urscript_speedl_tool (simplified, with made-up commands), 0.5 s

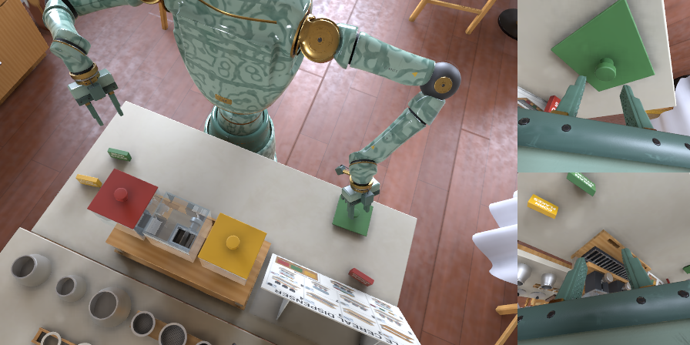R -365 891 584, 24 91 -34, 81 1 59, 50. L 406 1094 385, 19 91 -38, 90 -2 43, 50. Base. Camera 1153, 6 90 43, 100 -7 0

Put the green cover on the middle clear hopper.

right: speedl(in_tool([0.000, 0.000, 0.000, 0.00, 0.00, 0.00]), a=5)
right: rq_move(138)
left: speedl(in_tool([0.030, -0.002, 0.054, 0.02, 0.01, -0.01]), a=5)
left: rq_move(138)
set_base([0.000, 0.000, 0.000])
